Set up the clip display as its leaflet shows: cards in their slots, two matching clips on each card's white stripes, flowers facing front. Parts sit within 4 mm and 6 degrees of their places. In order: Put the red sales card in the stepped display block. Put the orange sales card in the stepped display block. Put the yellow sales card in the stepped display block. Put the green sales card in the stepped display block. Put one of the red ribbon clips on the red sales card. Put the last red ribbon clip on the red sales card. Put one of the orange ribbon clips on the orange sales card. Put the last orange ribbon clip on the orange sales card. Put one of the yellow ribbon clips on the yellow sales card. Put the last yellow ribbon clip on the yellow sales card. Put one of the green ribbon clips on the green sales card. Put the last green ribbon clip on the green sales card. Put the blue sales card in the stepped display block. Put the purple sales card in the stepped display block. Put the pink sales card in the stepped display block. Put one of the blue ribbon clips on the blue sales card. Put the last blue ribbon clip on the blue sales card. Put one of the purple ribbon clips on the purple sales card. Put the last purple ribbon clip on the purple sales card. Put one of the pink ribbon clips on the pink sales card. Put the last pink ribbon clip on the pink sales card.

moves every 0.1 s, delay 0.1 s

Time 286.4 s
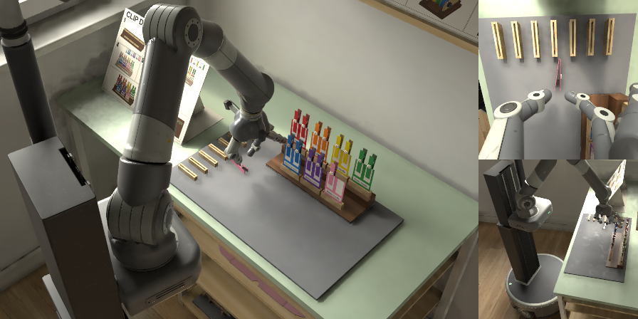C543 R502815591492599512578499563023t500476676i530625657m500522678r470625657e464671535

R500503500
R500501500500500500500
hold
hold
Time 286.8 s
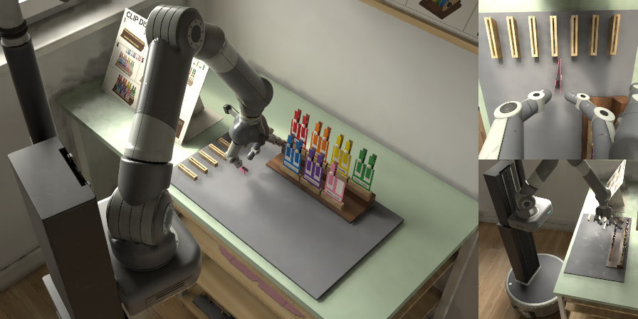C543 R502817591492599512577499564023t500476676i530625657m500522678r470625657e465673536

hold
R500503499
R500507499500501500500
R500512500
R500514500500501500500
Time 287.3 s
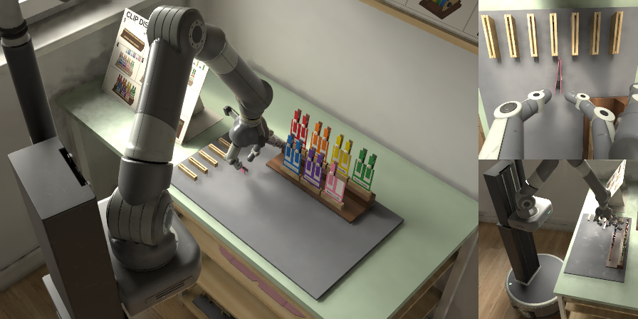C543 R502819591492599512578499563023t500476676i530625657m500522678r470625657e465674537

R500514500
R500511499
R501507499
R501505500
